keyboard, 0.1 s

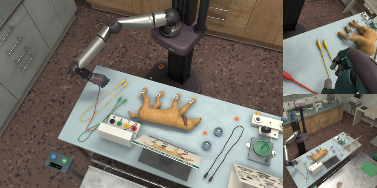R -365 1475 875, 1 100 1, 100 -1 -2, 13, tips 17 27 106, 18 67 108, 6 43 75, -10 40 66, -21 39 59. Camera 1547, -6 88 47, 100 7 0

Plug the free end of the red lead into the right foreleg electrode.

> a5 f10 w10 i1 e1
